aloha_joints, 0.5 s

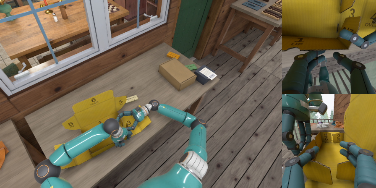R joints 53 67 -13 106 -37 53 -167, 508 -127 90, 8 99 -8, 99 -7 7, 54, tips 0 -35 145, 12 35 146, -12 36 146. L joints 128 39 -69 105 -80 82 1, 421 -90 75, -3 -25 -97, -8 -96 25, 20, tips 0 19 145, 12 -17 147, -12 -17 147. Torso joints 270. Base. Camera 74 113 1006, 47 -40 -79, -61 -79 4
[2.239, 0.686, -1.202, 1.840, -1.398, 1.428, 0.017, 0.16, 0.000, 0.019, 0.145, 0.012, -0.017, 0.147, -0.012, -0.017, 0.147, 0.917, 1.166, -0.229, 1.841, -0.640, 0.931, -2.917, 0.43, 0.000, -0.035, 0.145, 0.012, 0.035, 0.146, -0.012, 0.036, 0.146, 0.270, 0.000, 0.000, 0.000]

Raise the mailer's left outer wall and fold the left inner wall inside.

[2.223, 0.895, -1.114, 1.963, -1.290, 1.482, -0.089, 0.21, 0.000, 0.022, 0.145, 0.012, -0.021, 0.146, -0.012, -0.021, 0.147, 0.902, 1.144, -0.229, 1.832, -0.649, 0.937, -2.953, 0.45, 0.000, -0.038, 0.145, 0.012, 0.036, 0.146, -0.012, 0.034, 0.146, 0.268, 0.000, 0.000, 0.000]
